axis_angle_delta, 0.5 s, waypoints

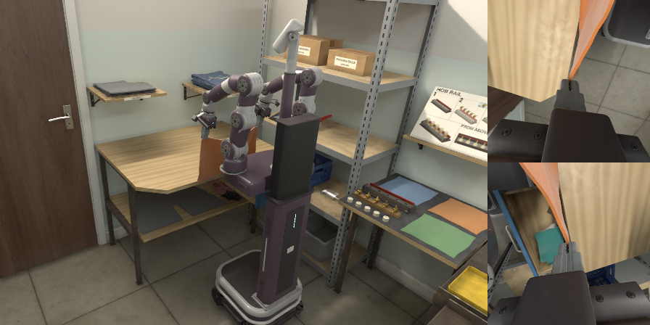R 284 -151 1082, 23 0 -97, 97 1 23, 3. L 284 210 1080, 23 0 -97, -97 0 -23, 2. Base. Camera -1127 1117 1744, 69 -58 -43, -62 -78 6

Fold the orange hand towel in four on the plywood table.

right position: 1.0 0.0 -3.5; rotation: -0.02 1.00 0.03 3.3; gripper: 0.0
left position: 1.0 0.3 -3.6; rotation: -0.03 1.00 0.03 2.7; gripper: 0.0
base: 0.0 0.0 0.0
